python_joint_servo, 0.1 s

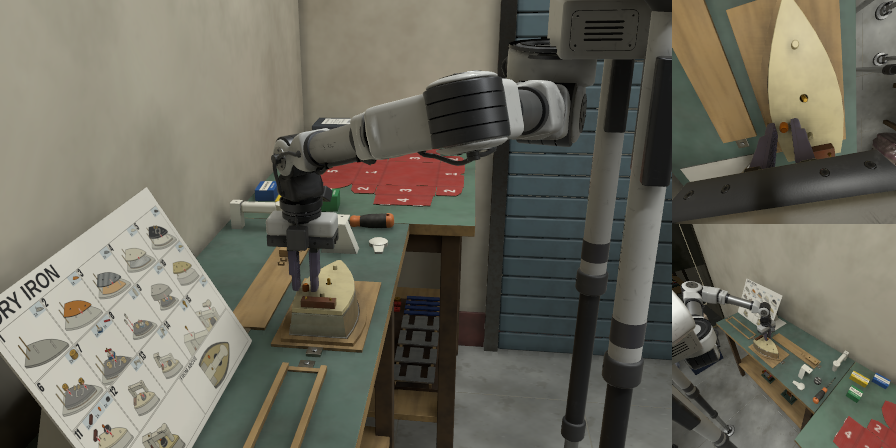R joints -75 102 105 123 88 71 44, 625 109 875, 0 0 -100, -100 1 0, 20. Torso joints 668. Base. Camera 361 1179 1399, 18 -92 -36, -98 -18 -3
arm.servo_j([-1.305, 1.783, 1.833, 2.152, 1.528, 1.241, 0.768])
arm.gripper.move(0.020)
torso.move(0.668)
base.move(0.000, 0.000, 0.000)

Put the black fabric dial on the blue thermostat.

arm.servo_j([-1.308, 1.799, 1.809, 2.159, 1.503, 1.252, 0.768])
